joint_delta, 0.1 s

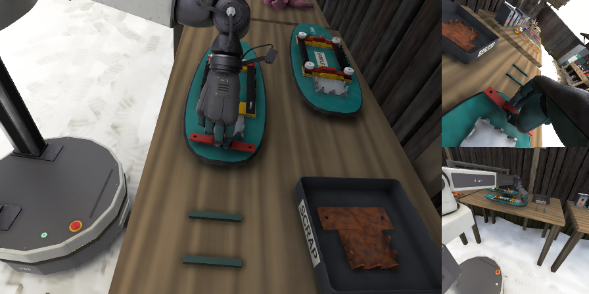R joints 10 84 182 -37 -79 85, 712 -223 917, -1 0 -100, 1 -100 0, 10, tips 16 35 122, 23 61 122, 6 60 123, -8 29 69, -16 31 59. Torso joints 692. Base. Camera 705 -640 1338, 1 68 -73, 99 10 10

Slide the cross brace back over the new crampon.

R500500500500500500490t500509497i500497499m500494497r500500496l500500498 B500500500
